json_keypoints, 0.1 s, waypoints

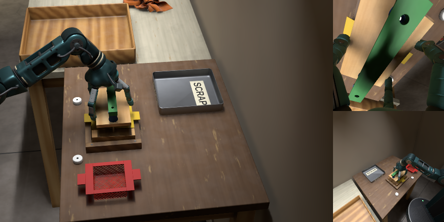R 397 -287 100, 0 1 -100, -51 86 1, 122, tips 0 -84 151, 54 31 154, -53 31 153. Base. Camera -622 -904 1061, 71 28 -64, 39 -92 2
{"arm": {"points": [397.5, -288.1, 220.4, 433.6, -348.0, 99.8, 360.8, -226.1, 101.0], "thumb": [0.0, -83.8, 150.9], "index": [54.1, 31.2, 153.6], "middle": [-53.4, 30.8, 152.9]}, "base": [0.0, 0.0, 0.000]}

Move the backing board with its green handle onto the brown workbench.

{"arm": {"points": [397.8, -289.5, 254.4, 431.0, -343.6, 134.2, 365.0, -234.2, 134.6], "thumb": [-1.0, -56.9, 155.8], "index": [43.8, 18.1, 153.6], "middle": [-39.3, 12.8, 151.9]}, "base": [-0.4, 0.0, -0.001]}
